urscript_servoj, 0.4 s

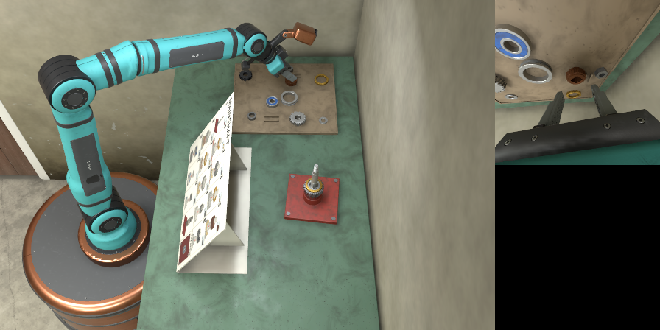R joints -33 2 106 -11 38 19, 690 370 69, 55 21 -81, -35 94 0, 52. Base. Camera 653 -892 1399, -5 55 -83, 100 4 -4
servoj([-0.5685, 0.0278, 1.8462, -0.1986, 0.6589, 0.3306])
rq_move(135)
set_base([0.000, 0.000, 0.0000])

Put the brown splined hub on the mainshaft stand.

servoj([-0.5707, 0.0355, 1.8471, -0.1996, 0.6507, 0.3355])
set_base([0.000, 0.000, 0.0002])
